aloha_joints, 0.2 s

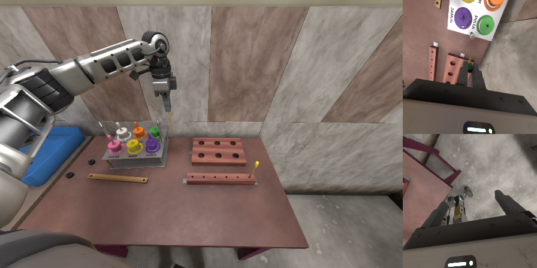R joints 106 102 -94 129 -85 101 -132, 270 -400 1053, 0 0 -100, -34 -94 0, 110. L joints 89 44 -78 78 -93 100 -36, 525 278 1059, 0 0 -100, 93 36 0, 10. Torso joints 463. Base. Camera 120 23 1342, 70 21 -68, 28 -96 0
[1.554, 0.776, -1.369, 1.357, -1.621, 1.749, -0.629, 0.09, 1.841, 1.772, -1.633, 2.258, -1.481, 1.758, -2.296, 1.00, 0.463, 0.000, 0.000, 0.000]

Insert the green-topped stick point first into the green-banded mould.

[1.563, 0.842, -1.363, 1.284, -1.630, 1.759, -0.751, 0.00, 1.841, 1.771, -1.633, 2.258, -1.482, 1.758, -2.296, 1.00, 0.463, 0.000, 0.000, 0.000]
